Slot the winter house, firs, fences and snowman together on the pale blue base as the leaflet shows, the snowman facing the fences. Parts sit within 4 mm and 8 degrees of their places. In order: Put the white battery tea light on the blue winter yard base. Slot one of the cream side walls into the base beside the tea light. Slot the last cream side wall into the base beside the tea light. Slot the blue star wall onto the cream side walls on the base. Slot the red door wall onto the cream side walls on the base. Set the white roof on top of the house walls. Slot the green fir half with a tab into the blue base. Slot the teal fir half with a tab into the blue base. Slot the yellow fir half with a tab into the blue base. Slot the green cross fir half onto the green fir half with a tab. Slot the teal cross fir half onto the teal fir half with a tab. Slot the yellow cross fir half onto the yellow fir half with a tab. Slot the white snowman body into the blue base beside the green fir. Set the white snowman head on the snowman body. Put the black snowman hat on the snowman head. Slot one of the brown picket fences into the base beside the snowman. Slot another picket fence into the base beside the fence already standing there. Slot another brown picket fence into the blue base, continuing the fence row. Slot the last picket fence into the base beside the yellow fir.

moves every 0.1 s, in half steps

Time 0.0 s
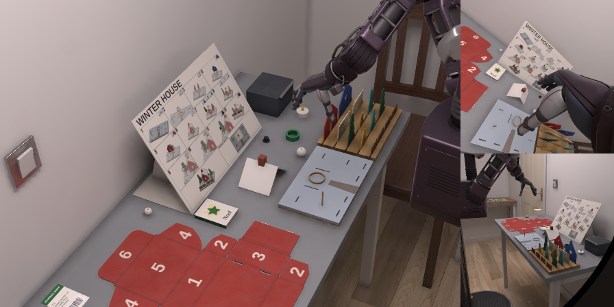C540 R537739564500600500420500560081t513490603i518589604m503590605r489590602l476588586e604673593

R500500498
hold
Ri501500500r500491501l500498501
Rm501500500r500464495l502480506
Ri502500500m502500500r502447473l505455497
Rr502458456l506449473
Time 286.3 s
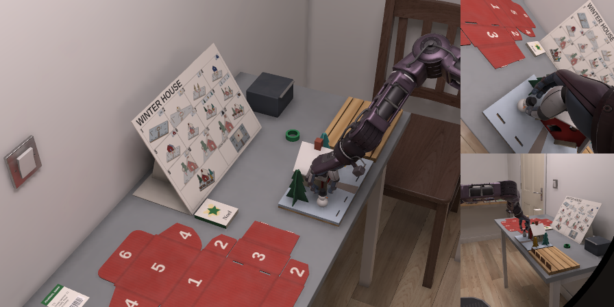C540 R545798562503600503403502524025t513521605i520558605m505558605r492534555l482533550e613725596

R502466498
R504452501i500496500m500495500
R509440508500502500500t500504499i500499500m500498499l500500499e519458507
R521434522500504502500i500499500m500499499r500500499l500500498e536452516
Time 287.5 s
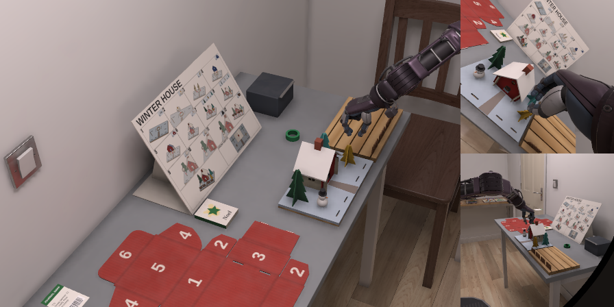C540 R570776594497600502408497538015t512526605i520553605m505553606r492534556l482533550e650714611

R568512582501512504500
R564524577501512504500
R561538571502510502500
R551554561502508502500
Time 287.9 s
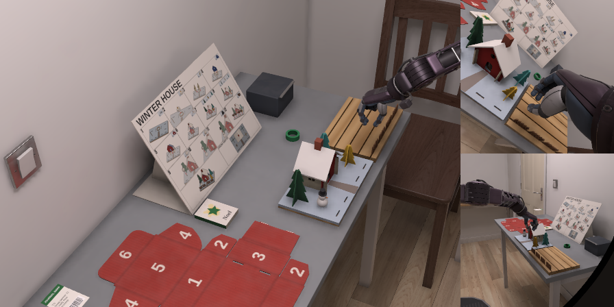C540 R583782609495600503411494545015t512526605i520553605m505553606r492534556l482533550e669722613

R539570547500508502500e543550499
R525576531500506502500e520542499
R515574517
R505560505
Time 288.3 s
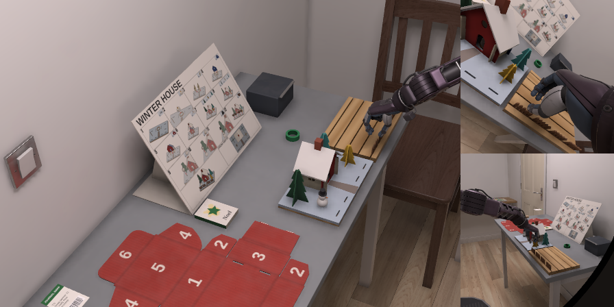C540 R588797615494600503413493548015t512526605i520553605m505553606r492534556l482533550e674730612

R500542498
R499522496
R500508498
hold
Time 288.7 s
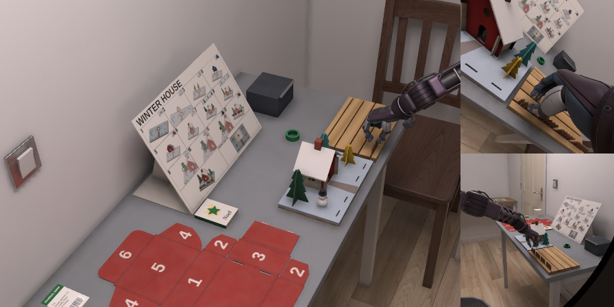C540 R588801615494600503412493548015t512526605i520553605m505553606r492534556l482533550e672732613

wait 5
R498500500
hold
hold
hold
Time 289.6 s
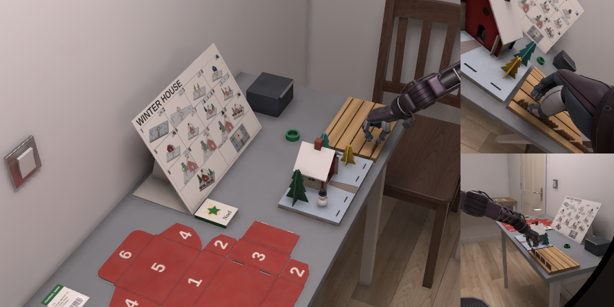C540 R588802616494600503413493548015t512526605i520553605m505553606r492534556l482533550e672732613

R500506498
R500514498
R498524498
R498528498
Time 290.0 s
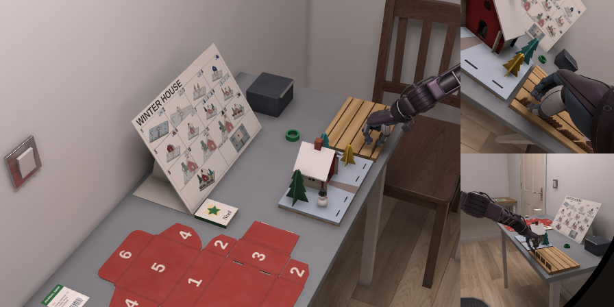C540 R588805616494600503412493548015t512526605i520553605m505553606r492534556l482533550e671733613

R500524498
R500514498
R500506498
hold
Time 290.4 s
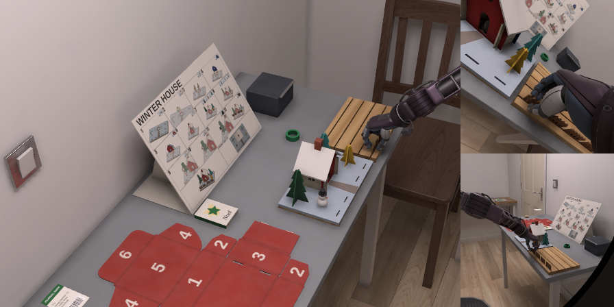C540 R588808616494600503412493548015t512526605i520553605m505553606r492534556l482533550e670734613

hold
Rt500505500i500496500m500494500
hold
Rt500505500i500496500m500494499
Rt500505500i500496500m500494499
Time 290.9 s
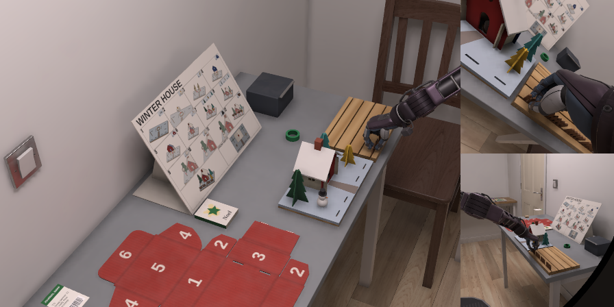C540 R588808616494600503412493548004t512531605i520549605m505546605r492534556l482533550e670734613

Rt500505500i500496500m500495500
Rt500502500i500495500m499500500
Rt500500499i500495500m500501499
Rt500505498i500499499m500496498
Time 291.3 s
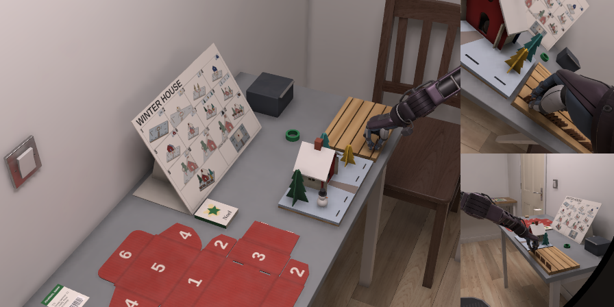C540 R588808616494600503412493548001t512531605i520545606m505546605r492534556l482533550e670734613

Rt501510497i499498498m500494498r500500498l501500499
Rt502515496i499497498m499493498l501500498
Rt502514495i499496498m499493497r500500497
Ri499495498l500500498
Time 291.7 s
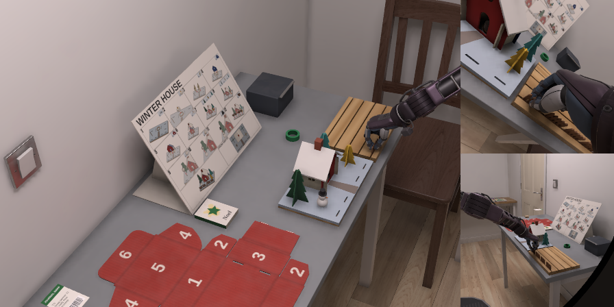C540 R588808616494600503412493548000t513534605i520545605m505545606r492534553l483533548e670734613

Rm499492496r500500498l500500498
R498496498r500500498
R498490498t501512496r500500498l501500498
R500480498
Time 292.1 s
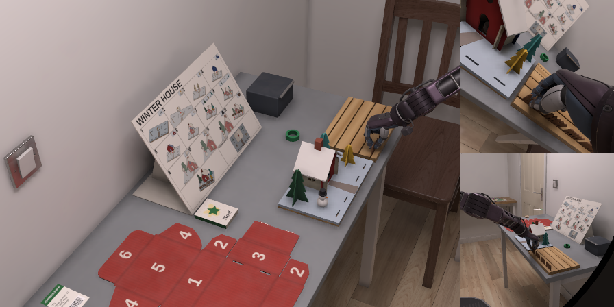C540 R588807616494600503413493548000t512534605i520545605m505544606r492534551l483533546e670734613

R500472498r500500498l500500498
R500472498
R498478498r500500498l500500498
R500488498
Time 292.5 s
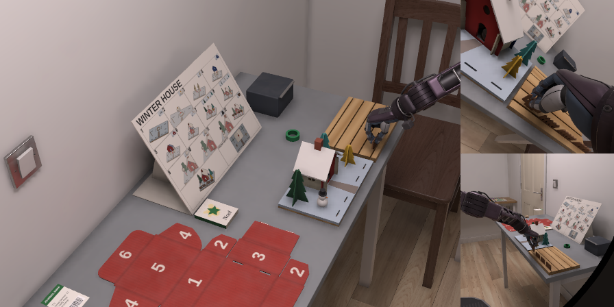C540 R588802616494600503413493548000t512533605i520545605m504544606r492533549l482533544e672732613

hold
Rr500501499l500501499
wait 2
R498490498
R497480493r499501499l500501500
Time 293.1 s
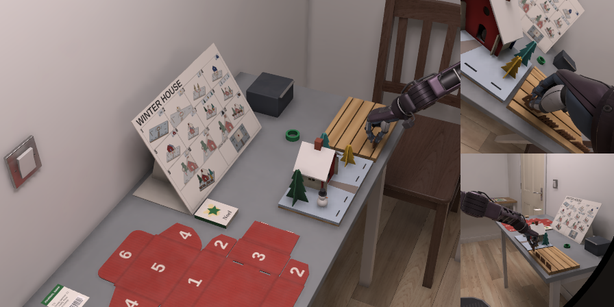C540 R588801616494600503412493548000t512533605i520545605m504544606r492534548l482534543e673732612

R491468482
R481460467
R469458442502498498500e465480502
R458462424e442474505
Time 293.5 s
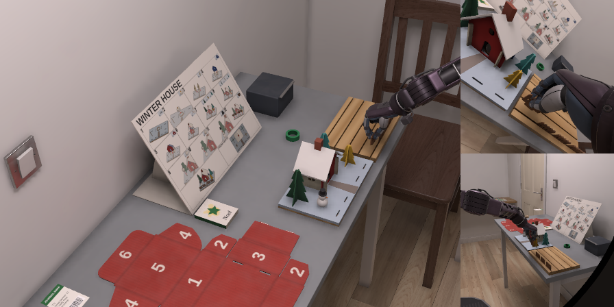C540 R585794609494600503412493548000t512533605i520545605m504544606r491535547l482535543e670730613

R448470408502498498500
R446480400m500492495r500501500
R444488396500496498500
R444492396e393492484
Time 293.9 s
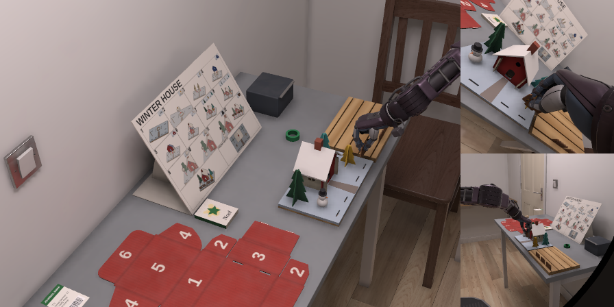C540 R574790590495600504412494546000t513533605i520545605m505543605r491536547l482535543e651727613

R444496398502496500500e387494473
R444498398502496500500e385494463
R444504396e384498453
R446510398500496500500e386486441
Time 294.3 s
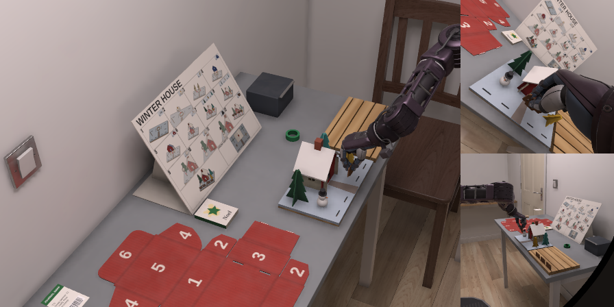C540 R562789570495600505410494544000t513533605i520545605m505543605r491536547l482535543e628725606

R450524407e392478432
R458536422502498500500e411492437
R472548447
R486554471
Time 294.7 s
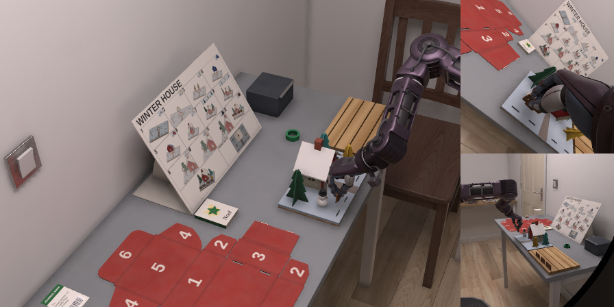C540 R553796554495600506410493543000t513533605i520545605m505543605r491536547l482535543e610725594

R496546489
R501530496
R500514498
hold
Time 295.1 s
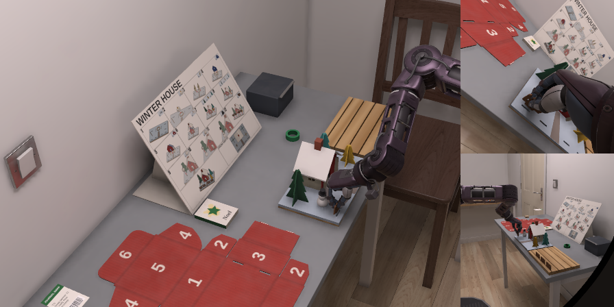C540 R553803553495600506410493543000t513533605i520545605m505543605r491536547l482535543e608730592

hold
hold
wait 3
R502500498495494495500
R502504498489490494500
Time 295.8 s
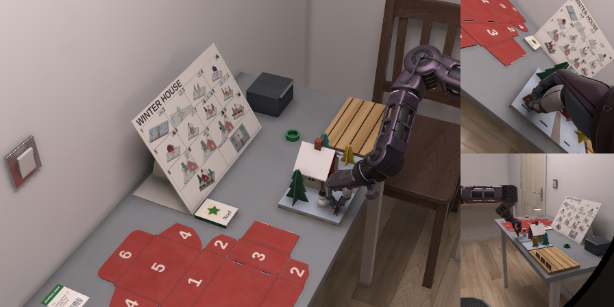C540 R553804553496600504409495541000t513533605i520545605m505543605r491536547l482535543e608730593

R500504498491492494500
R500506498t500513495m499493496
R500504498
R500504498
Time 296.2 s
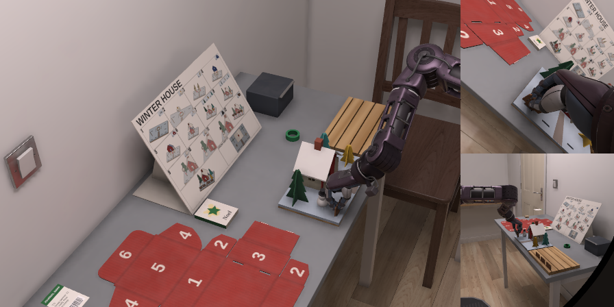C540 R553805553499600500408499538000t512533605i520545605m504543605r491536547l482535543e610730594

R500504498
R500506498
R500506498
R501506496
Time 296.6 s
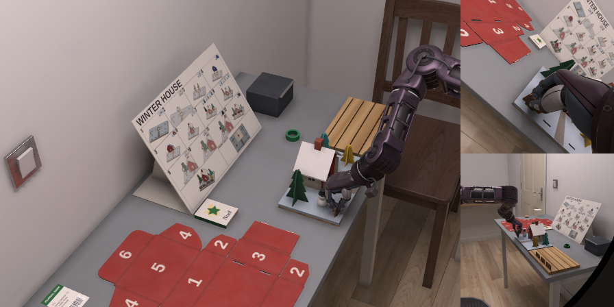C540 R553806553499600500408499538000t512533605i520545605m504543605r491536547l482535543e610731594

R501506496
R500508498
hold
hold
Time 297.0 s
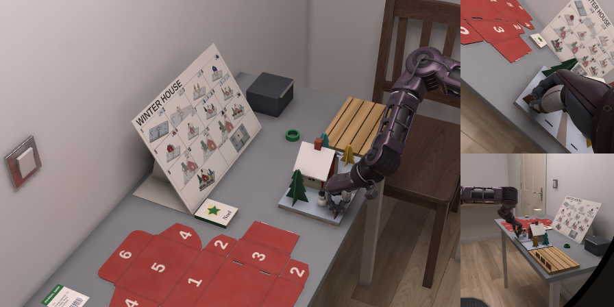C540 R553807553499600500408499538000t512533605i520545605m504543605r491536547l482535543e610732594

hold
Rt500506498i499498499m500496498
Rt500499500i500499500m500499500
Rt500498500i500502500m500502500
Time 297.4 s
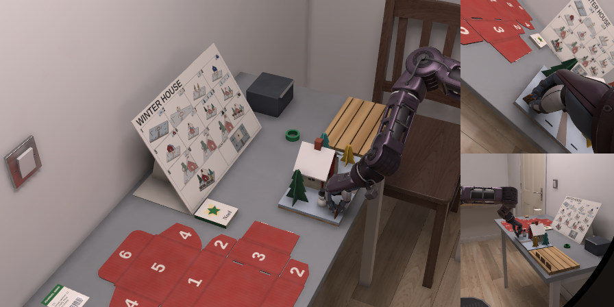C540 R553807553499600500408499538000t512532605i520546605m504544605r491536547l482535543e610732594

Rt500496500i500504500m500504500
Rt500494500i500508500m500508500r500500501l500500501
Ri500506500r500499504l500500503
Ri500503500m501505500r500499503l500499502
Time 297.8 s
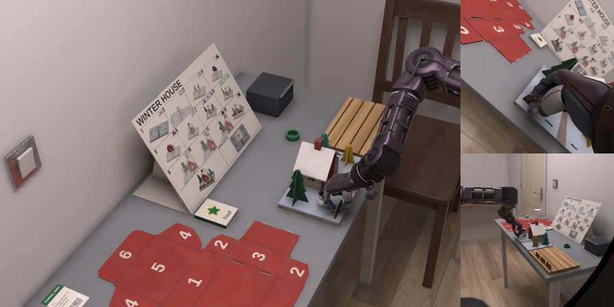C540 R553807553499600500408499538012t512526605i520552605m504551605r492535549l482535544e610733594

Rt500499499r500499505l501498504
R501496496r500499504l500499503
R501490496r500499504e498488500
R500478498r500500502l500500501
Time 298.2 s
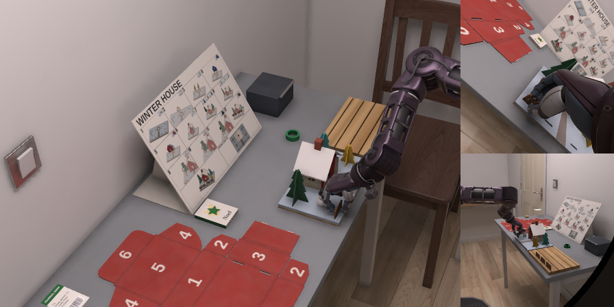C540 R553807553499600500408499538015t512526604i520553605m505553605r492534554l482534548e610732594

R502466498l500500501
R503450505r500500501
R508438511e518454511
R516432527500502502500l501500501e533448520
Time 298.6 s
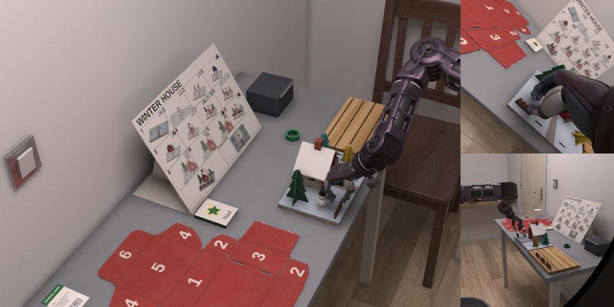C540 R554797554499600500408499539015t512525604i520553605m505553605r492534555l481534549e612725596

R527434545502502502500l501499501
R538444565502504500500
R548460581502504500500
R552476592500504502500
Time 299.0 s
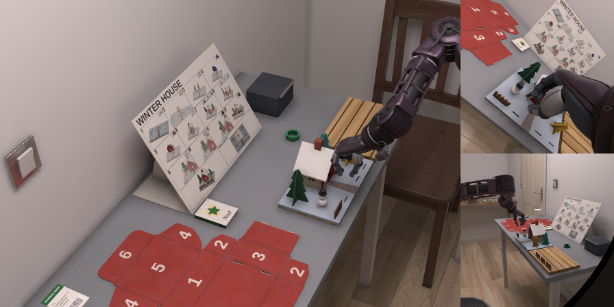C540 R561786567497600501409497541015t512525604i520553605m505553605r492534556l482533550e626717604

R555490594500504502500e607498542
R553498594502504500500
R553502594502504500500
R553504596502504500500e610534522
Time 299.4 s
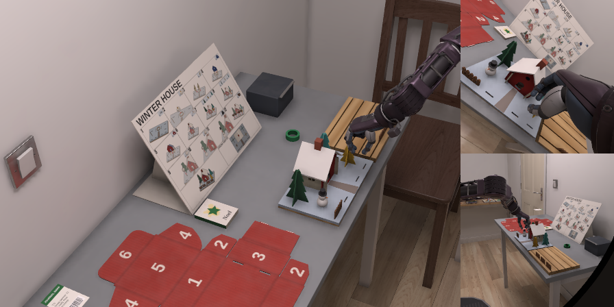C540 R572785587496600501410496543015t512525604i520553605m505553605r492534556l482533550e648718611

R555504596502504502500e609534514
R555506596502504502500e601534504
R553506594502504502500e594532497
R551510594502504500500
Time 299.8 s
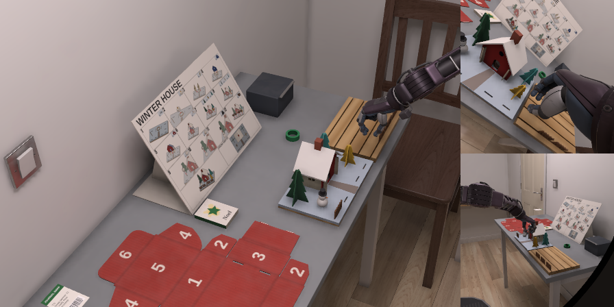C540 R583787606495600502411494545015t512525604i520553605m505553605r492534556l482533550e669725613

R553514596502506500500
R550522589
R546532580502502500500
R535542560502502500500
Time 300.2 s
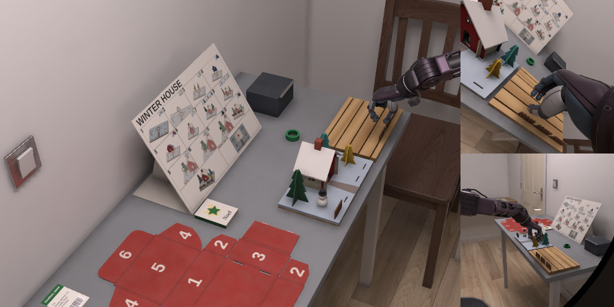C540 R593791625494600503412494547015t512525604i520553605m505553605r492534556l482533550e681730611

R522550538
R511548518
R503536505
R500522498
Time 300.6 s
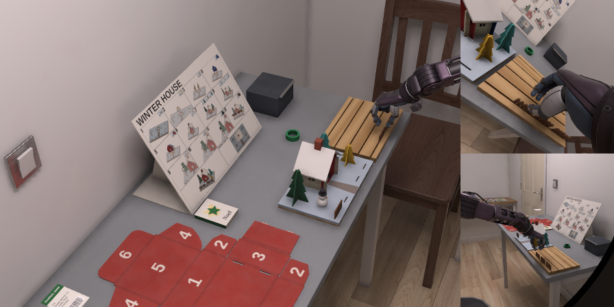C540 R596800631494600503413494548015t512525604i520553605m505553605r492534556l482533550e681732611

R498508498
hold
hold
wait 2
R500506498
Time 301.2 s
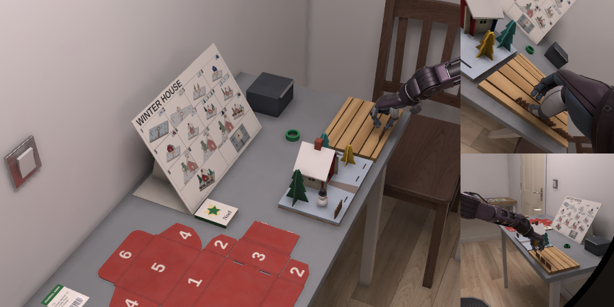C540 R596801631494600503413493548015t512525604i520553605m505553605r492534556l482533550e681732611

R500516498
R500526498
R500530498
R500526498
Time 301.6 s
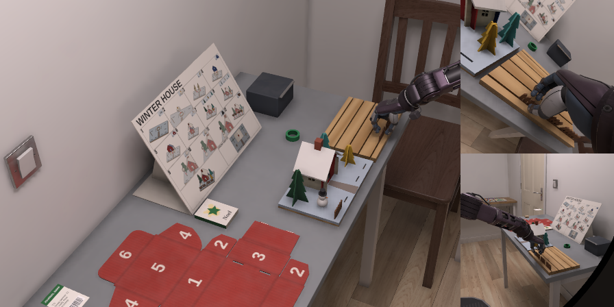C540 R597807631494600503413494548015t512525604i520553605m505553605r492534556l482533550e679733611

R500518498
hold
hold
R498498498
Rt500504500i500497500m500496500
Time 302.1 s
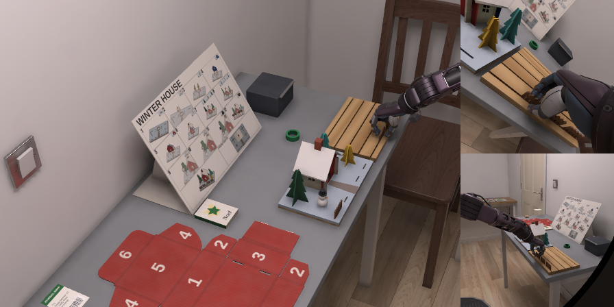C540 R597808631494600503413493548015t512526604i520552605m505553605r492534556l482533550e678734611

hold
Ri500496500m500496500
Rt500503500i500496500m500495500
Rt500503500i500496500
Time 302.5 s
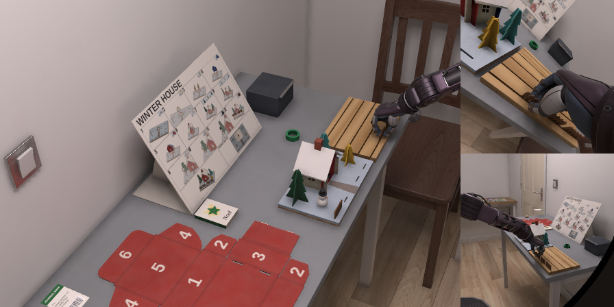C540 R596808631494600503413493548005t512530604i520548605m505547605r492534556l482533550e678734611

Rt500503500i500496500m500495500
Rt500503500i500496500m500496500
Rt500501500i500496500m501500500
Rt501503499i500500499m500499499
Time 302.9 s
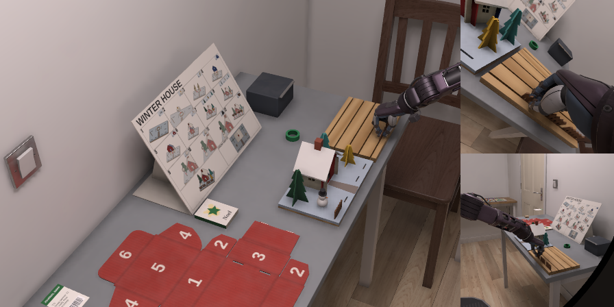C540 R596808631494600503413493548001t512531605i520544606m506545606r492534556l482533550e678734611

Rt501508497i499498498m499496497r500500498l500501499
Rt502512496i498497498m499494497l500500498
Rt501510496i499496498r500500497l501500498
Rl501500498
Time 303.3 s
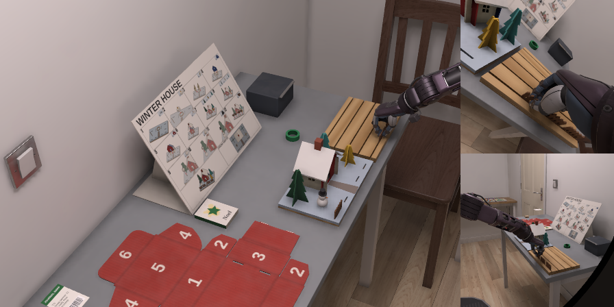C540 R596808631494600503413493548000t513533604i520545604m505544605r492534553l483533548e678734611

Rt501509497r500500498l501500498
R500496498r500500498l500500498
R500492498i499496499r500500498l500500498
R500484498
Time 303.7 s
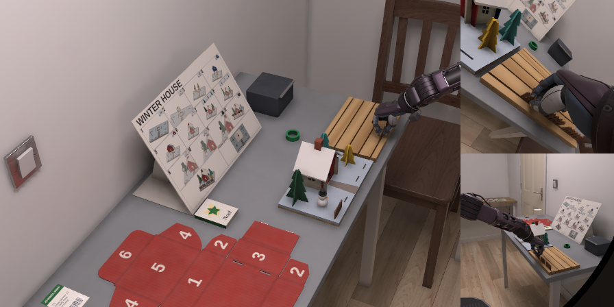C540 R597807631494600503413493548000t513533604i520545605m505544605r492533551l482533545e678734611

R498476498r500500498l500500498
R498472498
R500476498
R500484498r500501498l500501499
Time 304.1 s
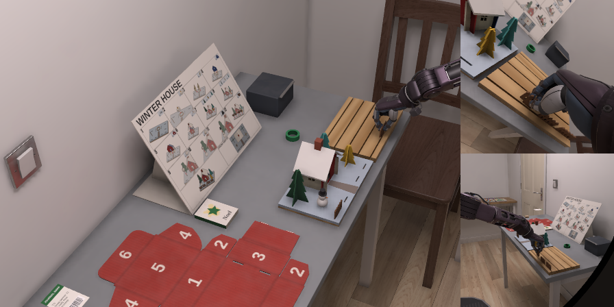C540 R597803631494600503413493548000t513533604i520545605m505544605r492533549l482533544e680733611

hold
hold
hold
R499492496
R497484491r500501499l500501500
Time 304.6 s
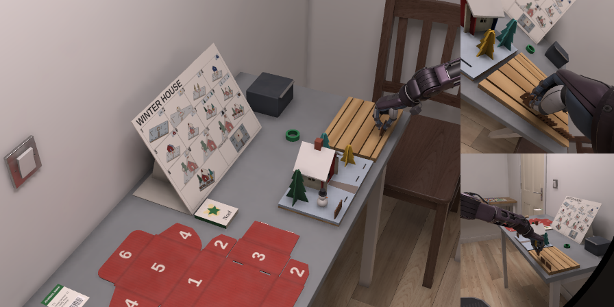C540 R596802631494600503413493548000t513533604i520545605m505544605r492534548l482534543e681733611

R491474480
R481468467
R470466446500498500500
R461468431
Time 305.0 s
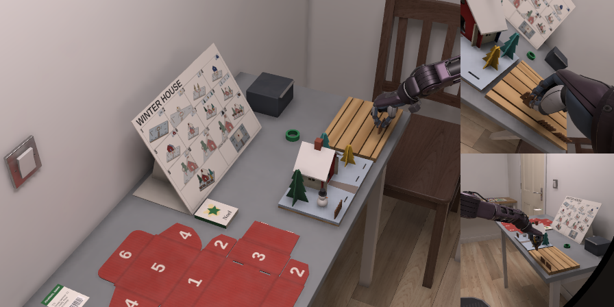C540 R593796625494600503412493548000t513533604i520545605m505544605r492535547l482535543e680732611

R455472418
R450474411500498500500
R447476406
R449480404500498498500
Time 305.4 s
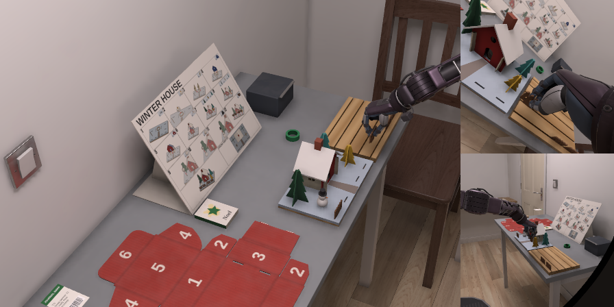C540 R583791607494600503412493547000t513533604i520545605m505544605r492535547l482535543e669730613

R449482404
R449484406500498500500e411482498
R449488406498498500500
R449494406
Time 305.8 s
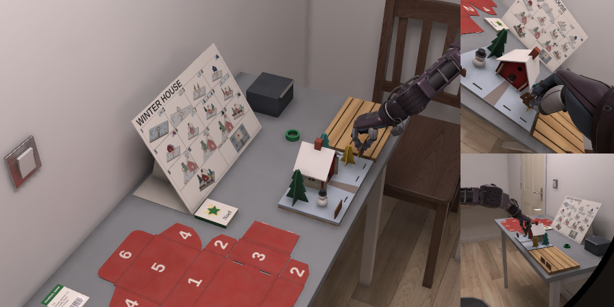C540 R573788588495600503411494546000t513533604i520545605m505544605r492535547l482535543e651727612

R449506406500498498500
R452518411
R461536429500498500500e418520470
R472550447e439526476
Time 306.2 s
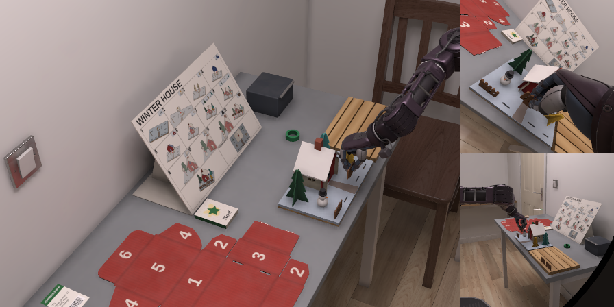C540 R563791571496600503411495545000t513533604i520545605m505544605r492535547l482535543e631729607

R485558469
R495556483
R499544494
R500528498
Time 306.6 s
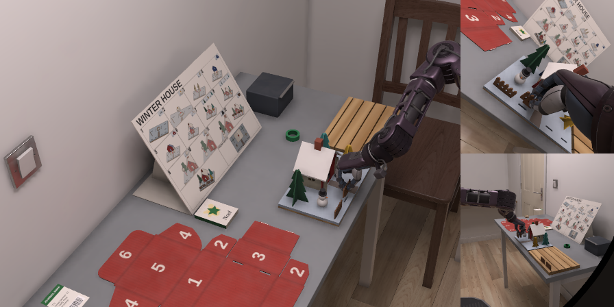C540 R561802567496600503411495545000t513533604i520545605m505544605r492535547l482535543e625736604

hold
hold
R500500498t500509496r499501500
hold
